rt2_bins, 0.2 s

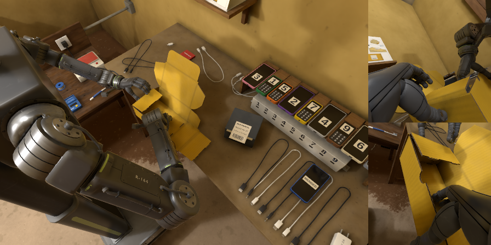R 347 -57 870, -12 -7 -99, 69 71 -13, 81, tips 13 -7 103, 17 89 104, 3 95 103, -11 91 102, -23 88 86. L 379 100 933, 25 -79 -56, -44 42 -80, 55, tips 15 -2 104, 18 -69 105, 3 -70 105, -10 -70 102, -23 -72 92. Base. Camera 167 -533 1668, 29 46 -84, 77 -64 -9

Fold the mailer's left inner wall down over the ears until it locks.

0 128 128 128 128 128 128 29 127 128 128 128 128 128 128 128 128 128 128 128 128 128 128 126 125 127 144 119 110 134 127 126 128 128 128 128 128 128 128 128 128 128 128 128 128 128 128 128
